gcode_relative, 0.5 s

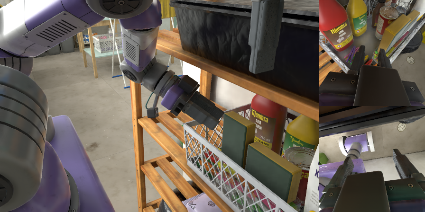R 315 -291 1222, 0 0 -100, 0 -100 0, 94. L 448 3 1000, 54 -67 -51, -80 -59 -7, 32. Camera 81 -453 1313, 40 81 -43, 89 -46 -4

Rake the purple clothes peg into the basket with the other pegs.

T2 G91 G1 X-74.0 Y29.1 Z14.6 A2.8 B16.8 C-9.3 S32.1
